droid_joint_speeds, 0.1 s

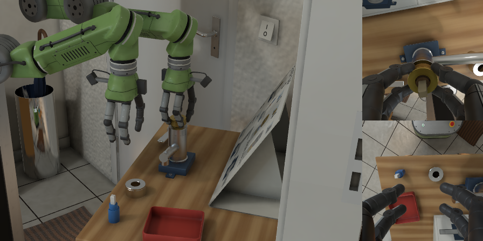R joints -9 -31 90 55 117 151 36, 448 -139 201, 0 0 -100, 0 100 0, 52, tips 18 -34 146, 18 34 147, -18 34 147, -18 -34 147. L joints -16 -11 95 9 38 -115 133, 513 76 147, 0 0 -100, -19 -98 0, 22, tips 19 19 146, 18 -19 146, -18 -20 146, -18 20 146. Torso joints 775. Camera 890 -1191 777, -25 87 -43, 96 29 2

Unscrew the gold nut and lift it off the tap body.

[0.00, 0.00, 0.00, 0.00, 0.00, 0.00, 0.00, 0.59, 0.000, 0.000, 0.000, 0.000, 0.000, 0.000, 0.000, 0.000, 0.000, 0.000, 0.000, 0.000, 0.00, 0.00, 0.00, 0.00, 0.00, 0.00, 0.00, 0.94, 0.009, 0.041, 0.020, 0.000, -0.066, 0.030, 0.000, -0.064, 0.035, 0.000, 0.075, 0.035, 0.000]
